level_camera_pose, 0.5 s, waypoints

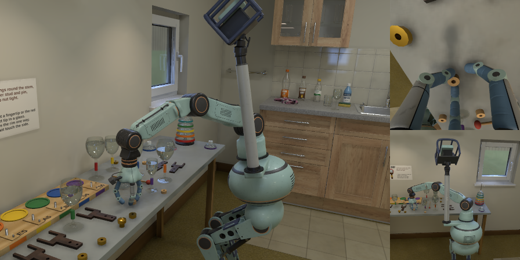R -231 596 1182, 1 100 0, -45 0 89, 32, tips 0 -8 147, 25 14 147, -31 18 147. Base. Camera 611, 1 24 97, 100 -4 0
R442649546501600500455500589032t500500500i500500500m500500500 B500500500

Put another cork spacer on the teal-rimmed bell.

R442649546501600500455500589014m510494498
